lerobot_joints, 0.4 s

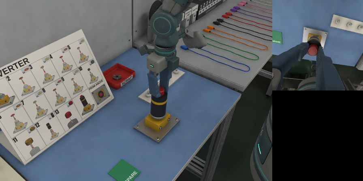R joints 8 37 118 -5 25 -160, 493 -71 169, -2 -4 -100, -40 -92 4, 28. Torso joints 337. Base. Camera 334 632 748, 26 -73 -64, -94 -34 1
{"j1.pos": 7.7, "j2.pos": 37.1, "j3.pos": 118.3, "j4.pos": -5.0, "j5.pos": 25.3, "j6.pos": -159.6, "grip.pos": 32, "t1.pos": 336.6, "forward.pos": 0.0, "left.pos": 0.0, "turn_left.pos": 0.0}

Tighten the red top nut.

{"j1.pos": 7.4, "j2.pos": 36.8, "j3.pos": 119.1, "j4.pos": -3.3, "j5.pos": 25.3, "j6.pos": -123.6, "grip.pos": 19, "t1.pos": 336.6, "forward.pos": 0.2, "left.pos": -0.1, "turn_left.pos": 0.0}
